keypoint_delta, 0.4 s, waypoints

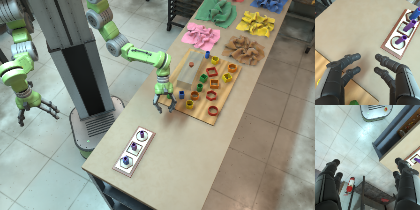R -530 964 624, 4 99 -11, 98 -1 22, 126, tips 18 -74 147, 18 74 147, -18 74 147, -18 -74 147. L 15 1132 773, 5 86 -51, -99 0 -10, 33, tips 18 25 146, 18 -24 146, -18 -25 146, -18 25 146. Base. Camera 1237, -2 82 58, 100 2 0

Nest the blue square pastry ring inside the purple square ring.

R500500500 L590511613506508516496508518t500500500i500500500m500499500r500500500 B500500500
